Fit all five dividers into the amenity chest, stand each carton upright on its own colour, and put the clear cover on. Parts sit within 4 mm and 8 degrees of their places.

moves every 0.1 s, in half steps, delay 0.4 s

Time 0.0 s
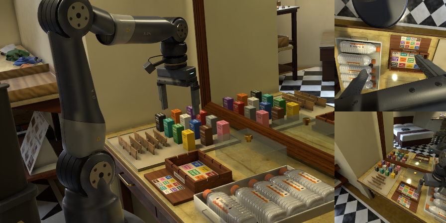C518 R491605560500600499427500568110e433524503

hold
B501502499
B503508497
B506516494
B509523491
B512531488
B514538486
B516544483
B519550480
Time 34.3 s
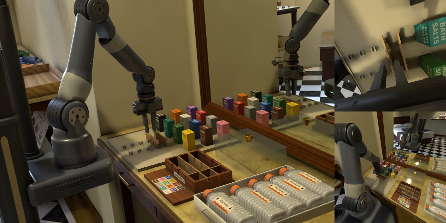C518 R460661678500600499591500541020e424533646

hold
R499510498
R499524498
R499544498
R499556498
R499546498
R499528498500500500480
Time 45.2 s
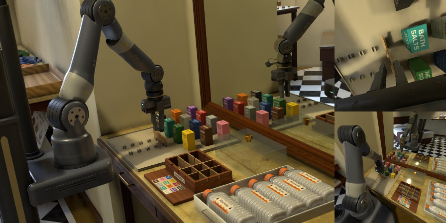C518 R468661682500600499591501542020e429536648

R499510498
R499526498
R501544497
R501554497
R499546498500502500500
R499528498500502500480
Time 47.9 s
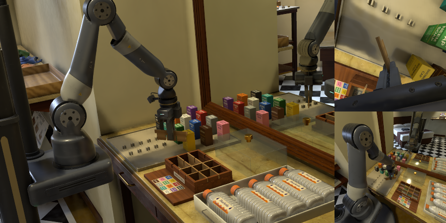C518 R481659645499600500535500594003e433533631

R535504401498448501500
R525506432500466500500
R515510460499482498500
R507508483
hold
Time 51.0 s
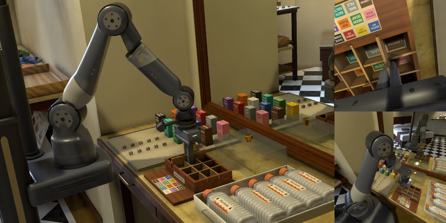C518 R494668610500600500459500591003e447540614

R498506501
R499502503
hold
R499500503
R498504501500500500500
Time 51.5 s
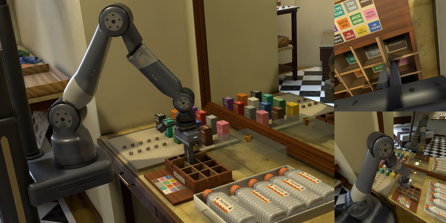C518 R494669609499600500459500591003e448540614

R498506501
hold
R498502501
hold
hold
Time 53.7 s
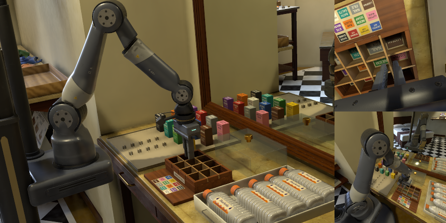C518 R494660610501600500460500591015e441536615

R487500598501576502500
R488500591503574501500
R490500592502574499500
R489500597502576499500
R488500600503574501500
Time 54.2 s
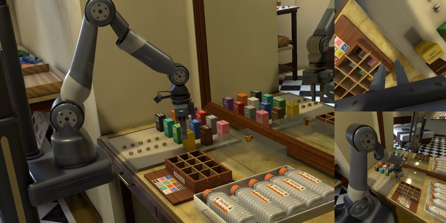C518 R492653635500600499511501599027e434533626

R488500600501568502500
R487500598501560502500
R489500576502542499500
R492498545502522499500
R497498520
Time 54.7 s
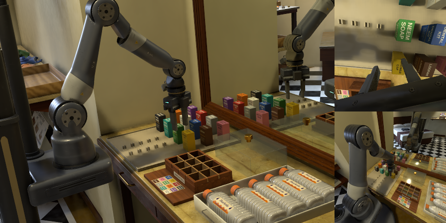C518 R489653661500600499572501569051e434535637

hold
R500500500500502500500
hold
hold
hold
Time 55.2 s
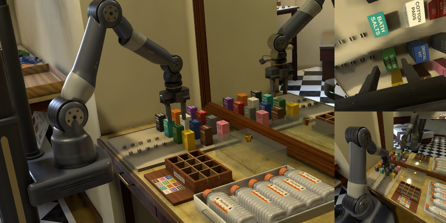C518 R487653678499600499591501542051e435537645

hold
R500498496
hold
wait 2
R499508498
R499518498
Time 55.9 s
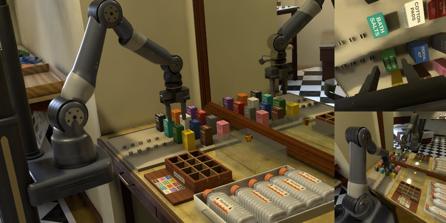C518 R487653678499600499591501541051e435537645

R499530498
R499538498
R501534497
R499522498502500499477
R499510498
R499504498500500500500
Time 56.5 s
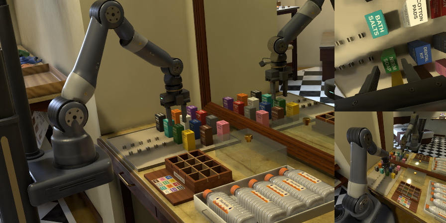C518 R487657678499600499591501541051e437539646

R499502498
hold
hold
R499498498
R499486498
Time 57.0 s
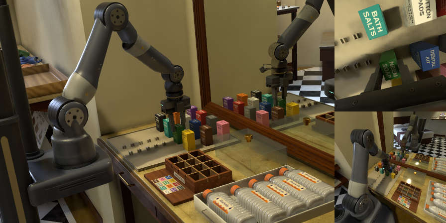C518 R487662678500600499591501541033e440541648

R499468498
R500440500
R501418497
R500418484
R503434464
R509458429
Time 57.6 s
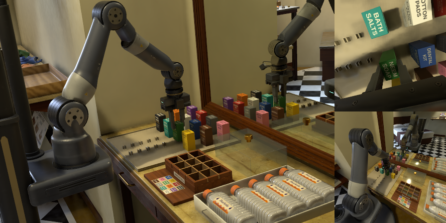C518 R487658678499600499591501541032e438540647

R516482398
R518494381
R516498378
R516500378
R518500377
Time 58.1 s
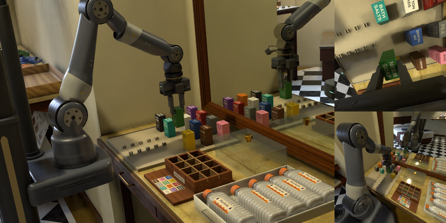C518 R489641666499600500591501541032e429532637

R519500374
R517500375
R518502377
R517506384
R512520409
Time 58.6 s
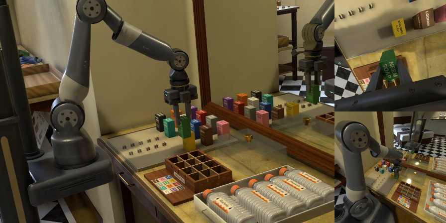C518 R493641634499600500591501541032e427530625

R507532442
R504538470
R501536490
R500522500
hold
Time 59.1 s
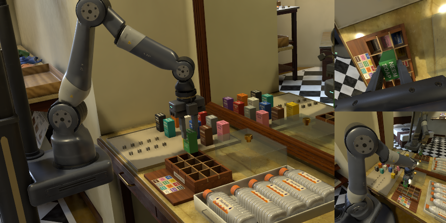C518 R496644605499600500591501541032e431531615

hold
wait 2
R498500501
R499500503
hold
hold
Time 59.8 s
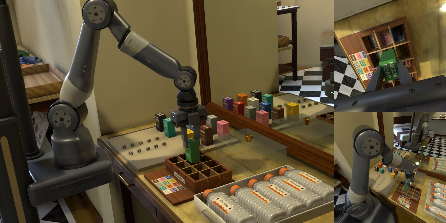C518 R497650603499600500591501541032e436534613

hold
R499500498
R499504498
R499518498
R499530498
R498534496
R498532496
R499528498
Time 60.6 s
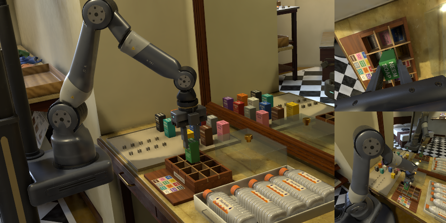C518 R497650603499600500591501541032e436534613

R498522501
R498516501
R500510500500500500510
hold
R499498498
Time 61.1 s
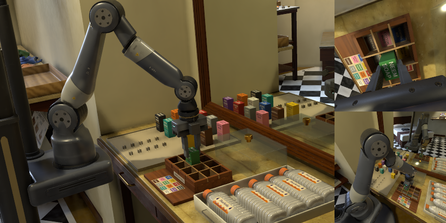C518 R496659603499600500591501541032e442537612

hold
hold
hold
R498484501
R499468503
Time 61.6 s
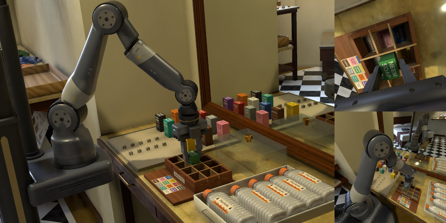C518 R496661603499600500591501541042e443538612

R498458517
R496458539
R493470572
R491484601500500500509
R488494618
R487498619
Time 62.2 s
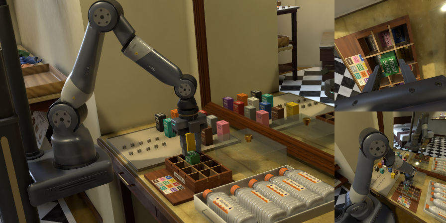C518 R496656604499600500591501541042e439535613

R488500620
R489500619
R489500619
R488500620
R489500619
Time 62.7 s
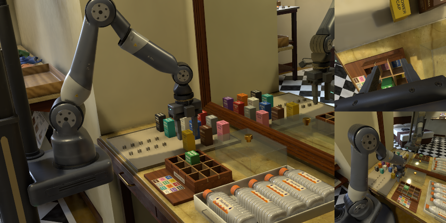C518 R494651630499600499591501541051e435533624

R489500622
R489500622
R488500620
R489498619
R490498617
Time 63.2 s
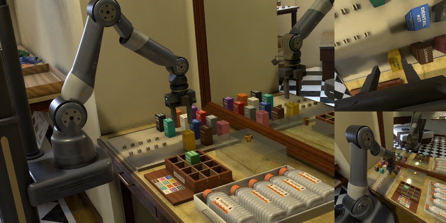C518 R492651663499600499591501541051e435536638

R489500619
R487502616
R489502610
R491502601
R492504575
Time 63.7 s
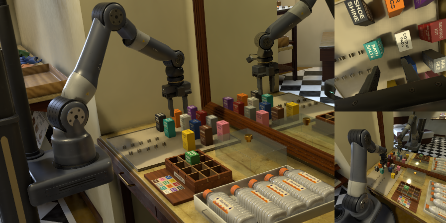C518 R489651696500600498591501541051e437542654

R495506541
R498504517
hold
hold
hold
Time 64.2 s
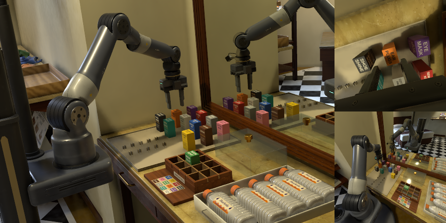C518 R487652724500600498591501541051e438553669

hold
hold
R500496496
hold
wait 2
R499506498
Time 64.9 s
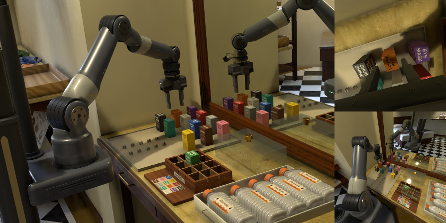C518 R487653726500600499591501541051e439554671

R501518497
R501532497
R501538497
R501532497
R498522496500500500477
R499510498
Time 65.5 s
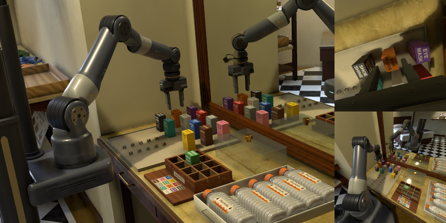C518 R487655726500600499591501541051e439555671

R499502498
hold
hold
hold
R499496498
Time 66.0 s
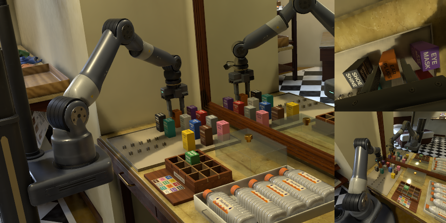C518 R487662726499600499591501541042e441558673

R499484498
R499466498
R500436496
R501414490
R504412466
R508430434
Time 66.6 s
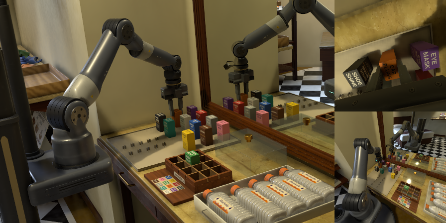C518 R487661726500600499591501541032e441557673

R512456400
R513480381
R514494374
R515498372500500500500
R517500371
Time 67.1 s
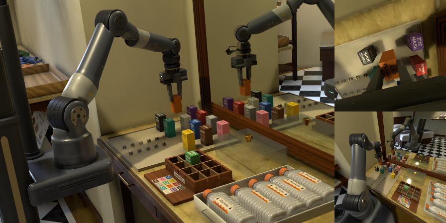C518 R488642719500600499591501541032e436547664

R516498373
R515498372
R515498372
R515500376
R515500376
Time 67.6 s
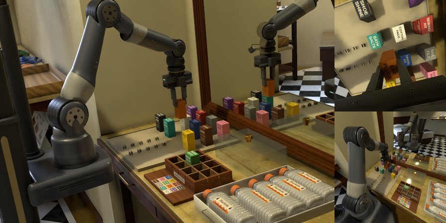C518 R492640685499600500591501541032e433536645

R516498373
R515498372
R517498371
R517500375
R517500375
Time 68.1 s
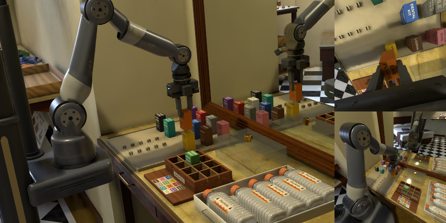C518 R495640651499600500591501541032e431532630

R517500375
R516502378
R513504389
R511504419
R507506451
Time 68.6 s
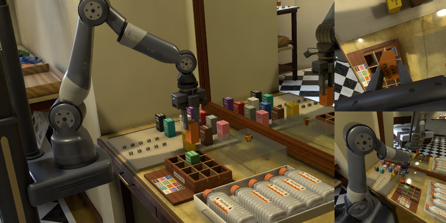C518 R499640617499600501591501541032e431531618

R504504478
hold
hold
R500500500
hold
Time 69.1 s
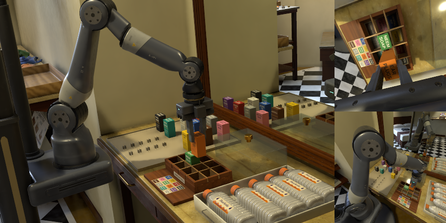C518 R502641592499600500591501541032e435534609

hold
R499498503
R499500503
hold
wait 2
R498514501
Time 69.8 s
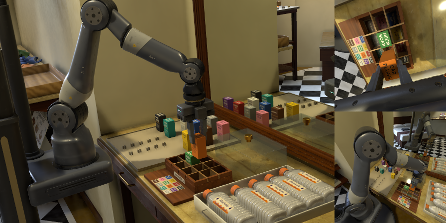C518 R502641591499600500591501541032e436534609

R498530501
R499540498
R499542498
R500538500
R499536503
R499536503
